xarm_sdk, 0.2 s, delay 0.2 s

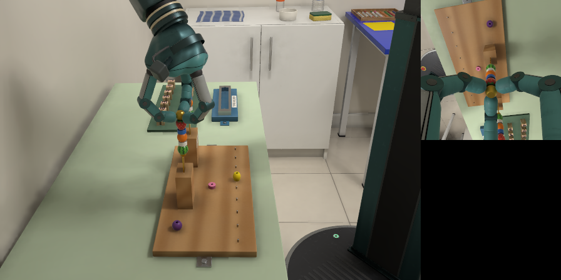R 606 -62 186, 0 0 -100, 24 -97 0, 15, tips 0 -16 137, 14 8 137, -14 8 137. Base. Camera 927 484 504, -50 -71 -49, -81 58 -3
arm.set_servo_cartesian([606.0, -62.3, 186.2, 180.0, -0.2, 13.7])
arm.set_gripper_position(88)
arm.move_thumb(0.0, -15.8, 136.7)
arm.move_index(14.0, 8.1, 136.5)
arm.move_middle(-13.8, 8.0, 136.8)
base.move(0.0, 0.0, 0.0)

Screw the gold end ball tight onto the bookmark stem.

arm.set_servo_cartesian([606.5, -62.5, 185.9, 180.0, -0.1, -6.8])
arm.set_gripper_position(0)
arm.move_thumb(0.0, -12.4, 134.6)
arm.move_index(9.1, 5.0, 133.5)
arm.move_middle(-8.4, 4.7, 133.9)
